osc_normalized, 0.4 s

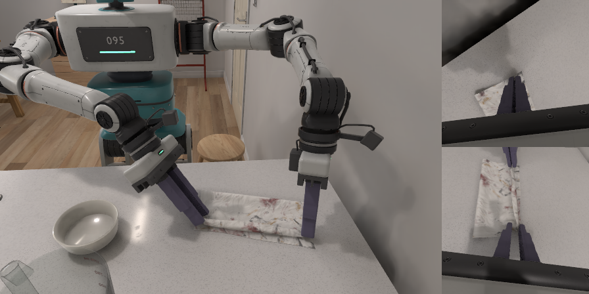R 590 223 24, 31 56 -77, 92 -38 9, 16. L 641 436 22, 28 -1 -96, 86 -44 25, 3. Camera 986 234 453, -83 7 -55, 8 100 1

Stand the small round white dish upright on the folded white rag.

[0.004, -0.001, 0.000, 0.000, 0.000, 0.000, 0.75, 0.003, -0.003, -0.004, 0.000, 0.000, 0.000, 0.75]
